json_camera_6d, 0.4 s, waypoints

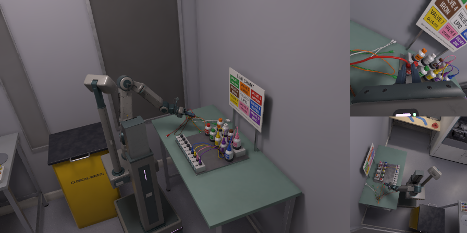R 133 -12 2143, 95 26 18, 22 -14 -96, 12. Base. Camera 1295, -9 -85 -53
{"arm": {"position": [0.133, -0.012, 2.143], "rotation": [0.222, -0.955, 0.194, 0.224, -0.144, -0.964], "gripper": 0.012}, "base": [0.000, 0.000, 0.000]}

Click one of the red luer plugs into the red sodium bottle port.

{"arm": {"position": [0.182, -0.008, 2.118], "rotation": [0.218, -0.972, 0.087, 0.313, -0.015, -0.950], "gripper": 0.000}, "base": [0.000, 0.000, 0.001]}
